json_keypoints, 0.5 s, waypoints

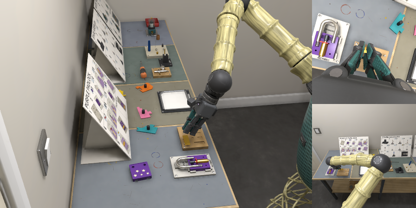R 637 -5 81, 43 9 -90, 20 -98 0, 9. Base. Camera 679 1080 930, 7 -83 -56, -100 -8 -1
{"arm": {"points": [585.7, -15.9, 188.6, 634.0, 9.1, 80.8, 639.9, -19.0, 80.7]}, "base": [0.0, 0.0, 0.000]}

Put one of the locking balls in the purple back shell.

{"arm": {"points": [587.2, 106.8, 189.4, 635.9, 130.2, 81.5, 641.2, 105.3, 81.5]}}
